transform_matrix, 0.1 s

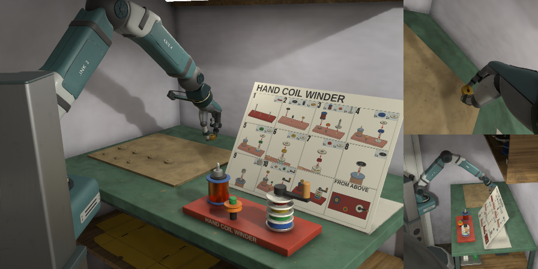R 626 -302 70, 0 0 -100, 87 -49 0, 12, tips 15 28 124, 15 67 125, 6 44 65. Base. Camera -767 -462 495, 95 13 -29, 13 -99 -4
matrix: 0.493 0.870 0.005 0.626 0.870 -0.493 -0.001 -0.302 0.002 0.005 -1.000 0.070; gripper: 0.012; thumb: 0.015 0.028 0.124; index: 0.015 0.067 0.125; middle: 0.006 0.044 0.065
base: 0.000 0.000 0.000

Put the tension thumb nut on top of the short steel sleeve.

matrix: 0.538 0.843 -0.004 0.577 0.843 -0.538 0.001 -0.309 -0.001 -0.004 -1.000 0.086; gripper: 0.000; thumb: 0.016 0.042 0.120; index: 0.017 0.053 0.121; middle: 0.006 0.044 0.063
